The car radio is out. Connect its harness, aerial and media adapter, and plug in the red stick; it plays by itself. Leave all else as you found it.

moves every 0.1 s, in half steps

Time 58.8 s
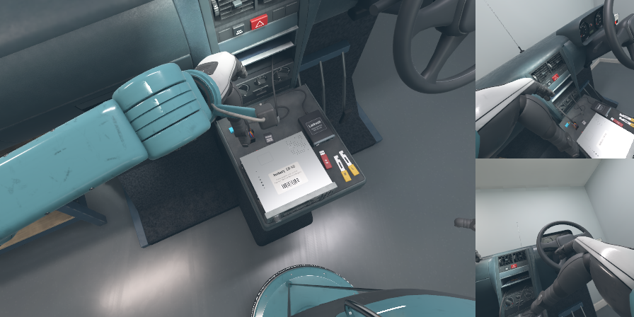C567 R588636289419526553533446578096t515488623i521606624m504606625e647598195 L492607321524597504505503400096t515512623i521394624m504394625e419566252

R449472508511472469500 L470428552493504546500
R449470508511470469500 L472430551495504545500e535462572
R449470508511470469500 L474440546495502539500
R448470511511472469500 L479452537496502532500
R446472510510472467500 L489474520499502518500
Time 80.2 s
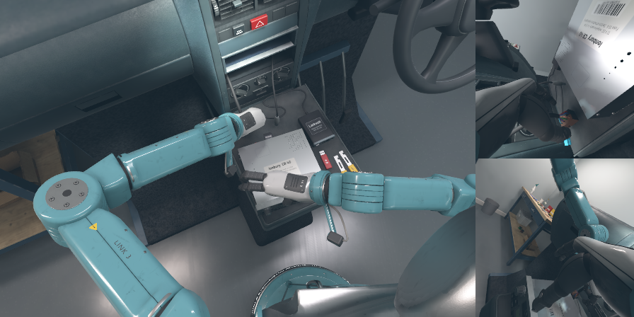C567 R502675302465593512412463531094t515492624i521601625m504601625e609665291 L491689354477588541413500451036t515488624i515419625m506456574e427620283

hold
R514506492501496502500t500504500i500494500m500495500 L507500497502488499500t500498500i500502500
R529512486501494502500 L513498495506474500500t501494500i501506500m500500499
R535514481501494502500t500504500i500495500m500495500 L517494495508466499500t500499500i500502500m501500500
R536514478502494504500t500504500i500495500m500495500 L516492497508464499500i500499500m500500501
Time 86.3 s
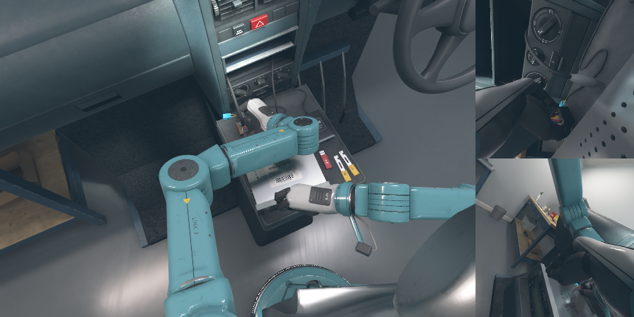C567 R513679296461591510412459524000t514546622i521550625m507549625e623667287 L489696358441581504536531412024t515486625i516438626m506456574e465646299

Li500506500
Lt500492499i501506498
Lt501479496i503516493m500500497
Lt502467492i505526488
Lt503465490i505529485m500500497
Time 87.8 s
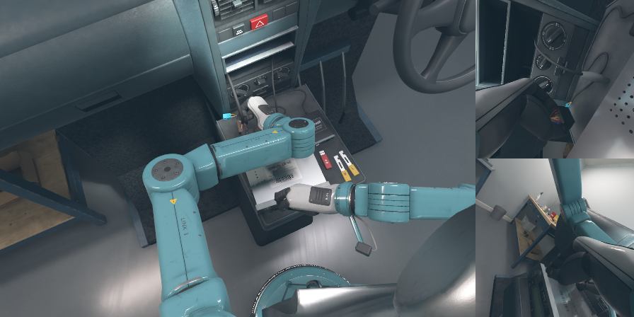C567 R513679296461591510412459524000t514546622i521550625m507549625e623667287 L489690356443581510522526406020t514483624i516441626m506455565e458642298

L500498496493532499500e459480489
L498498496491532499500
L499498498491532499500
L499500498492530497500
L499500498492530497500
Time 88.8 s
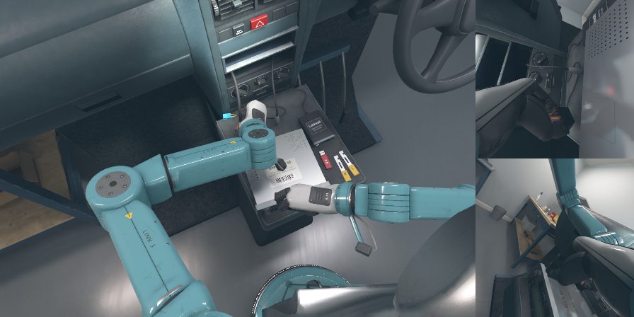C567 R513680296461591510412459524000t514546622i521550625m507549625e623667286 L490690356456585528465512407020t514483624i516441626m506455563e438634290

L499498498493532499500
L499498498490532498500
L499498498490532498500
L499498498491532499500
L497500499491532499500
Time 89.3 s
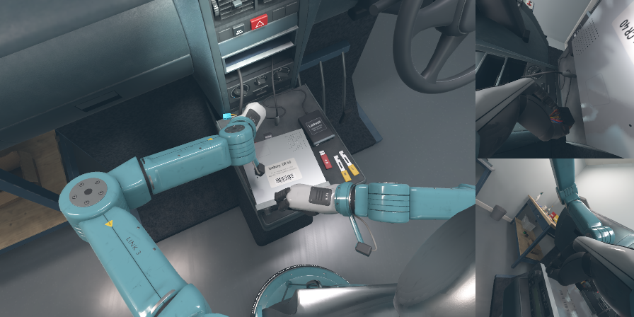C567 R513679296461591510412459524000t514546622i521550625m507549625e623667286 L490689355466588533439506421020t514483624i516441626m506455563e431628285

L497500499490532498500
L497498499492530497500
L499498498493530499500
L500498500491532499500
L498498501491532499500e496464502
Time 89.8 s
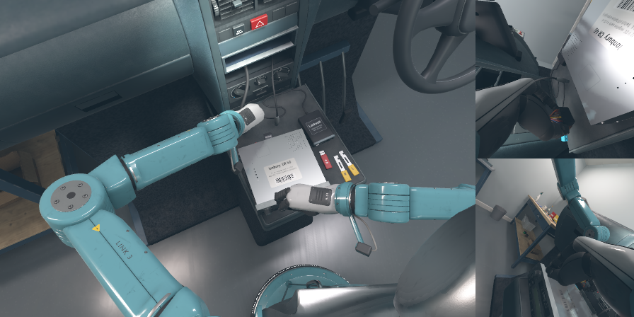C567 R513679296461591510412459524000t514546622i521550625m507549625e623667286 L490689355477591535419502442020t514483624i516441626m506455562e427623283

L498498501490532498500
L499498498492530497500
L500498500495522498500
hold
hold
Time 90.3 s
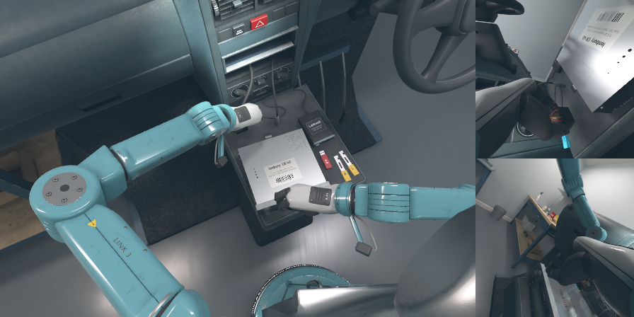C567 R513680296461591510412459524000t514546622i521550625m507549625e623667286 L490689355484593534409500458020t514483624i516441626m506455562e428616284

hold
Lt504461488i507535482m499503504
L500500500m499500508
Lm500500508
Lt504462488m500499509
Lm500498509
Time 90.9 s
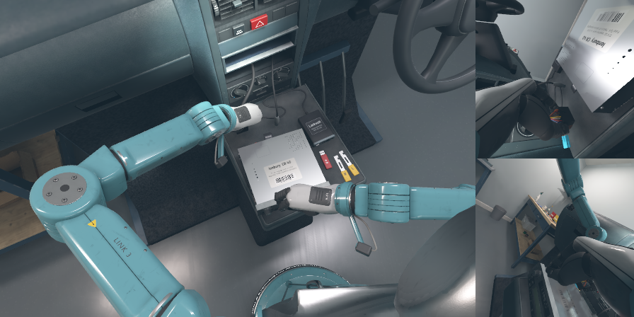C567 R513679296461591510412459524000t514546622i521550625m507549625e623667286 L490689355484593534409500458019t514482624i516440626m506457571e428616284

Lm500498509
Lm500499508
Lm500500506
Lm500501505
hold
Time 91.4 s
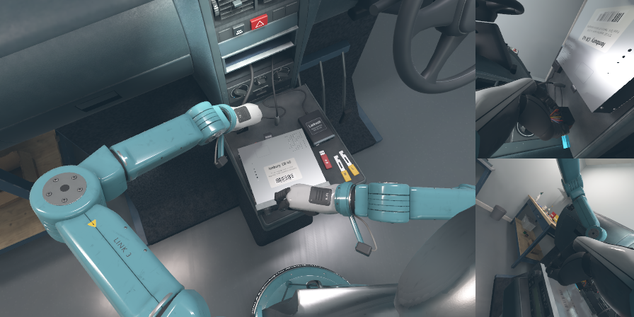C567 R513679296461591510412459524000t514546622i521550625m507549625e623667286 L490689355484593534409500458019t515482625i516440626m506456582e428616284

hold
Lm500503503
hold
Lm499503504
Lm499501504
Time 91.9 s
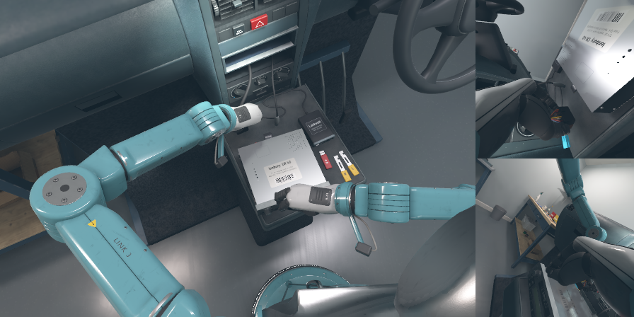C567 R513679296461591510412459524000t514546622i521550625m507549625e623667286 L490689355484593534409500458018t516482625i516440626m506459584e428616284

Lt502462488m500501505
Lm500501505
Lm500501505
hold
hold
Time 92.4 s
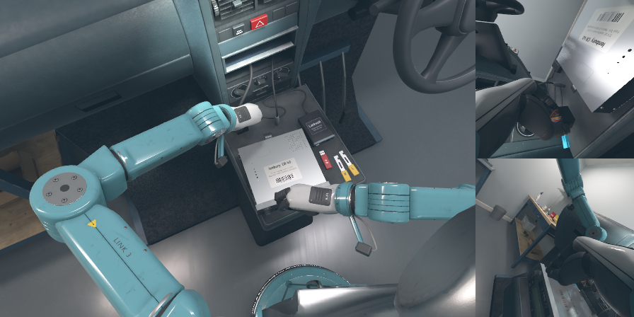C567 R513679296461591510412459524000t514546622i521550625m507549625e623667286 L490689355484593534409500458017t516482625i516440626m506461589e428616284

Lm500500505
hold
Lm500500505
Lm500499505
Lm499499506
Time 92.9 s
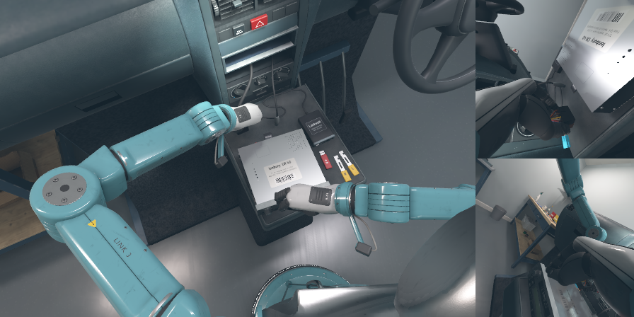C567 R513679296461591510412459524000t514546622i521550625m507549625e623667286 L490689355484593534409500458016t516483625i516441626m506462592e428616284

Lm499498506
hold
hold
hold
Lm500494509
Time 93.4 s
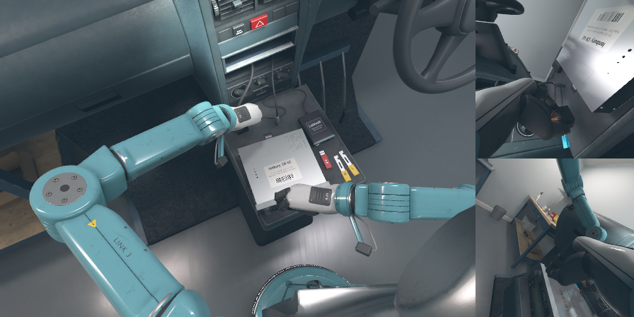C567 R513679296461591510412459524000t514546622i521550625m507549625e623667286 L490689355484593534409500458016t516482625i516440626m505462594e428616284

Lm500491510
Lm500491510
Lm500490510
Lm500491509
hold
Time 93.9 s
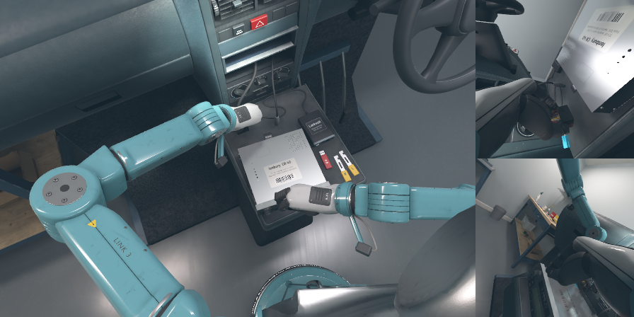C567 R513679296461591510412459524000t514546622i521550625m507549625e623667286 L490689355484593534409500458019t515482625i516440627m505456601e428616284

hold
hold
hold
hold
Lm500498505
hold
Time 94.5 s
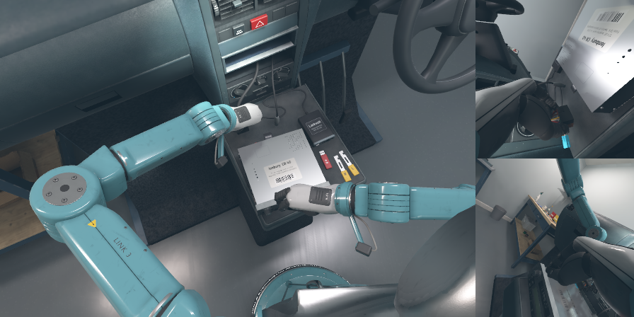C567 R513679296461591510412459524000t514546622i521550625m507549625e623667286 L490689355484593534409500458019t514482625i516440627m505456601e428616284

Lm500497506
Lm500496506
Lm500495507
Lm501493508
hold
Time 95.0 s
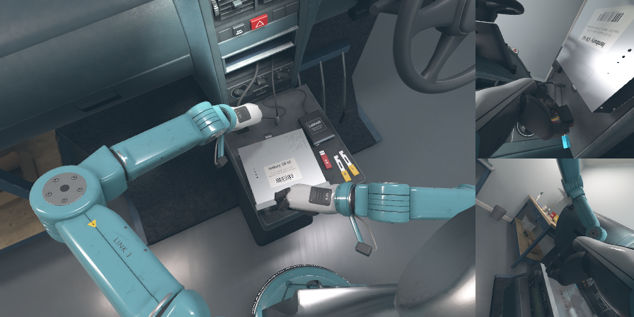C567 R513679296461591510412459524000t514546622i521550625m507549625e623667286 L490689355484593534409500458019t515482625i516440627m505455602e428616284

hold
hold
hold
hold
L499502498488502497500
L497506497477504492500
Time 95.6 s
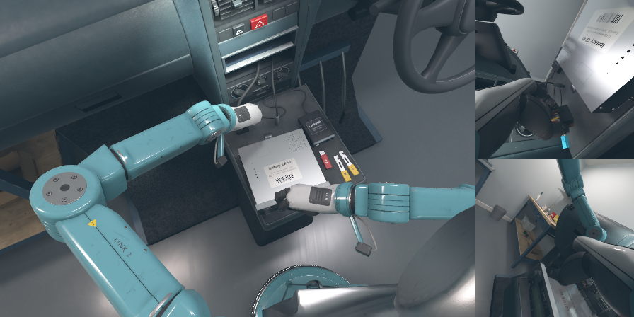C567 R513679296461591510412459524000t514546622i521550625m507549625e623667286 L490689355485594531409500458019t514482625i516440627m505455602e428615284

L497506499474506489500
L497506497473506488500
L498506496472504486500
L498508496470504486500
L500510494470502486500
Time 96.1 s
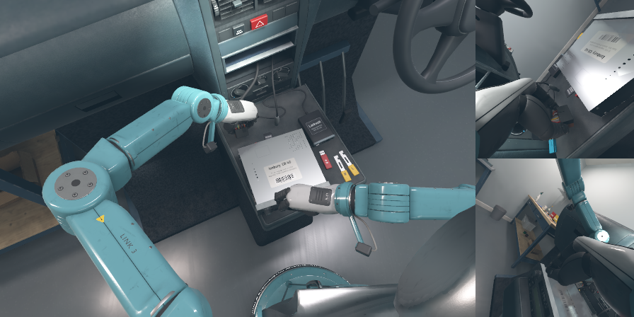C567 R513679296461591510412459524000t514546622i521550625m507549625e623667286 L489691353497600507407500462019t514482625i516440627m505455602e431619287

R499500503 L500510494472500486500
R489502520500502500500 L500512494472498486500
R479506542499504498500 L497514493471498484500
R468508559499504498500 L499514492471496484500e519520514
R463510568499504498500 L499514492474494485500e519518514
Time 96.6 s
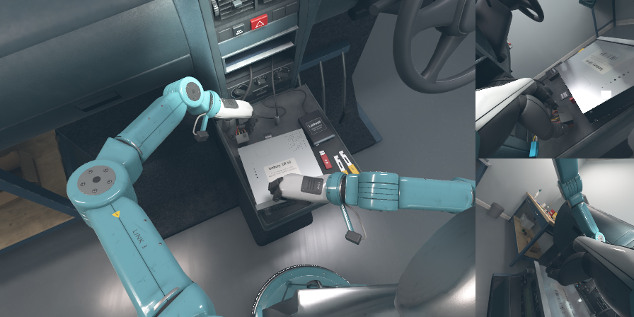C567 R509681304462592511412460526000t514546622i521550625m507549625e619665290 L490694350511598482408503461019t514482624i516440627m505455602e436626290

R462510570499506498500 L500514494475494487500
R462510570501506497500 L498512494477496488500
R468514559501506497500 L498510494486498493500m500499505
R476516545 L499504498
R487520525500502500500
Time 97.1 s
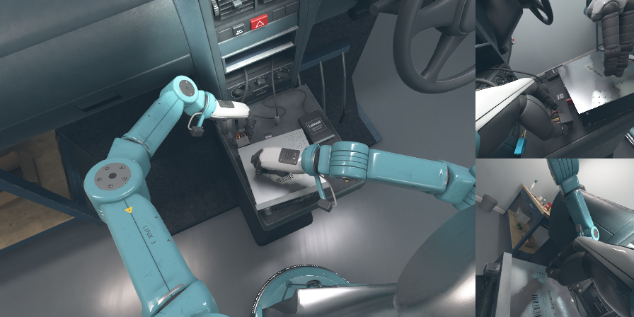C567 R500684320464593512412462530000t514546622i521550625m507549625e609661295 L490696348520593468410505457019t513482625i516440626m505455602e439629292

R495526509 L500502500498500501500m500497506
R501526502 Lm499496507
R500522500 L499502498m500494507
R502528499
R501534502
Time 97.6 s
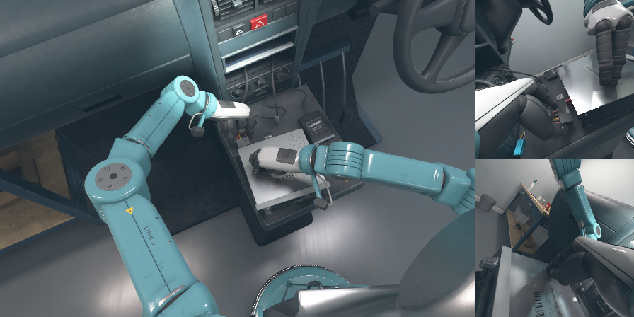C567 R500687321463592513413461530000t514547622i521550626m507550625e608663294 L490696348519593468410504457019t512482624i516440627m505456602e439629292

R501534502
hold
hold
R501534502 L498504501493498499500
L498506501486496497500
